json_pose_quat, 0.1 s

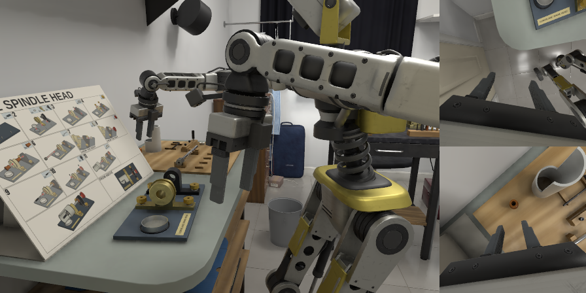R 572 -385 968, 20 -23 -95, -72 -70 2, 37. L 353 320 1030, 15 0 -99, -68 -72 -10, 72. Base. Camera 427 793 1229, -11 -96 -26, -99 12 -2
{"right": {"position": [0.572, -0.385, 0.968], "rotation": [0.070, 0.910, -0.384, 0.139], "gripper": 0.037}, "left": {"position": [0.353, 0.320, 1.030], "rotation": [0.026, -0.925, 0.372, -0.069], "gripper": 0.072}, "base": [0.000, 0.000, 0.000]}

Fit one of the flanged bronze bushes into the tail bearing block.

{"right": {"position": [0.591, -0.418, 0.962], "rotation": [0.074, 0.897, -0.408, 0.156]}}
